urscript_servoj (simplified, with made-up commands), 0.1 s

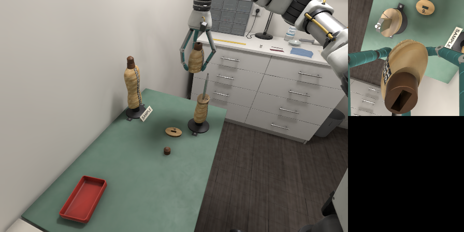R joints 132 74 -118 90 -80 101 -153, 479 -447 275, -1 0 -100, 98 -21 -1, 57, tips 0 -35 199, 30 17 199, -30 18 199. Torso joints 338. Base. Camera 376 253 604, 18 -74 -65, -96 -28 5
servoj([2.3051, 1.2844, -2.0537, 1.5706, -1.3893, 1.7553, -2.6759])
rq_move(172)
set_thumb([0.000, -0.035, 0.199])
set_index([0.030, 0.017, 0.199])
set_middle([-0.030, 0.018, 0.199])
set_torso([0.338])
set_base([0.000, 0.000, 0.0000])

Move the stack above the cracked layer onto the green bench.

servoj([2.2244, 1.2613, -2.0963, 1.4830, -1.4101, 1.6380, -2.6824])
rq_move(194)
set_thumb([0.000, -0.022, 0.197])
set_index([0.020, 0.007, 0.196])
set_middle([-0.018, 0.007, 0.196])
set_base([0.000, 0.000, -0.0002])
